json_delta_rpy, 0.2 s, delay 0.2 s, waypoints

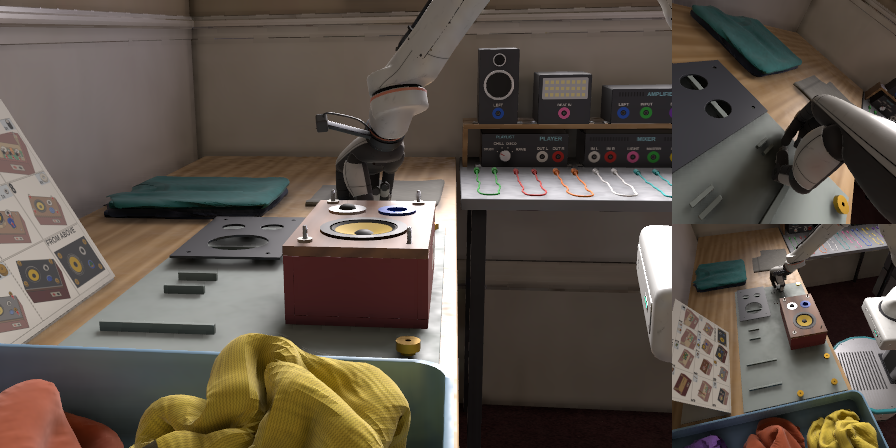R 647 -337 8, 10 1 -100, 49 -87 3, 2, tips 24 48 155, 26 80 158, 9 62 105, -14 57 93, -30 56 84. Base. Camera 257 999 347, 29 -93 -23, -96 -29 -2

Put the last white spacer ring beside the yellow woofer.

{"arm": {"position": {"x": -0.5, "y": -0.6, "z": 7.9}, "grip": 0.00, "thumb": {"thumb_x": 1.0, "thumb_y": 7.1, "thumb_z": -4.0}, "index": {"index_x": 1.0, "index_y": -6.5, "index_z": -4.9}, "middle": {"middle_x": 0.1, "middle_y": 0.1, "middle_z": -7.3}, "ring": {"ring_x": 0.1, "ring_y": -0.1, "ring_z": -6.3}, "little": {"little_x": 1.5, "little_y": 1.1, "little_z": -6.3}}, "base": {"forward": -0.1, "left": -0.3, "turn_left": 0.0}}
